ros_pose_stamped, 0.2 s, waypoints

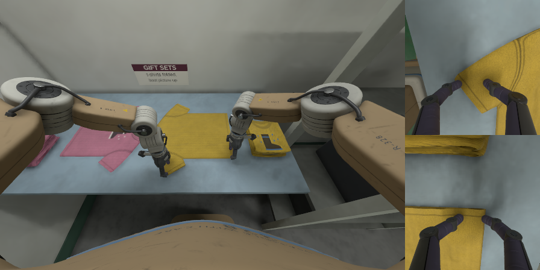R 447 -146 22, 0 0 -100, -100 0 0, 34, tips 0 -25 146, 0 25 147. L 363 168 21, 0 0 -100, 100 0 0, 40, tips 0 28 146, 0 -28 147. Base. Head 0 52. Camera 95 0 619, 61 0 -79, 0 -100 0
right_pose: {position: {x: 0.4470, y: -0.1460, z: 0.0218}, orientation: {x: -0.707, y: 0.708, z: 0.000, w: 0.000}}
right_gripper: {position: 0.0336}
right_thumb: {thumb_x: 0.0000, thumb_y: -0.0253, thumb_z: 0.1461}
right_index: {index_x: 0.0000, index_y: 0.0249, index_z: 0.1465}
left_pose: {position: {x: 0.3626, y: 0.1682, z: 0.0211}, orientation: {x: 0.707, y: 0.707, z: -0.002, w: 0.000}}
left_gripper: {position: 0.0396}
left_thumb: {thumb_x: 0.0000, thumb_y: 0.0285, thumb_z: 0.1462}
left_index: {index_x: 0.0000, index_y: -0.0278, index_z: 0.1465}
base: {forward: 0.0000, left: 0.0000, turn_left: 0.000}
head: {pan: 0.002, tilt: 0.908}

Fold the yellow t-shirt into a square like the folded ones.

right_pose: {position: {x: 0.4475, y: -0.1473, z: 0.0214}, orientation: {x: -0.705, y: 0.709, z: 0.003, w: 0.000}}
right_thumb: {thumb_x: 0.0000, thumb_y: -0.0251, thumb_z: 0.1464}
right_index: {index_x: 0.0000, index_y: 0.0253, index_z: 0.1466}
left_pose: {position: {x: 0.3625, y: 0.1678, z: 0.0211}, orientation: {x: 0.707, y: 0.707, z: -0.002, w: 0.000}}
left_thumb: {thumb_x: 0.0000, thumb_y: 0.0284, thumb_z: 0.1463}
left_index: {index_x: 0.0000, index_y: -0.0281, index_z: 0.1466}
base: {forward: 0.0000, left: -0.0005, turn_left: 0.000}
